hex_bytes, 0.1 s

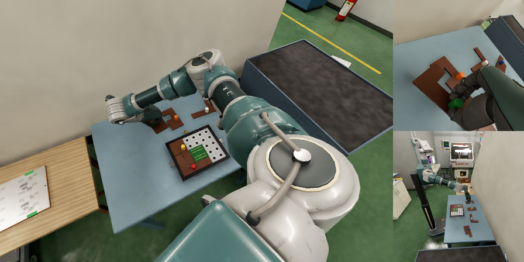R -196 637 439, 1 100 0, 65 0 76, 10, tips 15 33 124, 24 58 126, 6 58 125, -10 42 56, -22 41 51. Base. Head -44 58. Camera 725, 0 85 53, 100 0 0

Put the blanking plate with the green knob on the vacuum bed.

77187A8047FE7EF9B7FFF800800800800800800800800800800800800800800800800800800800800
